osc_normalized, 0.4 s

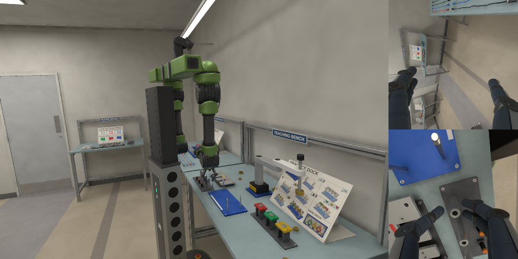R 272 101 890, -3 2 -100, -91 41 4, 32, tips 0 -25 145, 12 23 146, -12 23 146. L 93 632 1133, 3 81 -58, -2 -58 -82, 126, tips 0 75 145, 12 -74 147, -12 -74 147. Base. Camera -520 -1128 1522, 48 86 -16, 87 -49 -6

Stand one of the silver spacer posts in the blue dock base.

[0.000, -0.007, 0.001, 0.000, 0.000, 0.000, 0.56, 0.000, 0.020, 0.000, 0.000, -0.020, 0.000, 0.000, -0.020, 0.000, 0.000, 0.000, 0.000, 0.000, 0.000, 0.000, -1.00, 0.000, 0.000, 0.000, 0.000, 0.000, 0.000, 0.000, 0.000, 0.000, 0.000, 0.000, 0.000]
